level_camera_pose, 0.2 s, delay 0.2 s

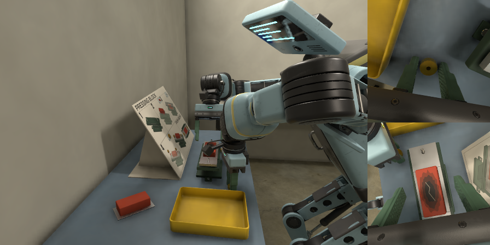R 83 302 771, -9 86 -51, -98 0 18, 78. L 139 413 638, -1 100 0, -4 0 100, 33. Base. Camera 1229, -1 30 95, 100 3 0
R521576443491586449402500518078 L535603409499600500496500600033 B500500500

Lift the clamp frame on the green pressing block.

R521584443490586449402500518078 L535602409499600500497500600042
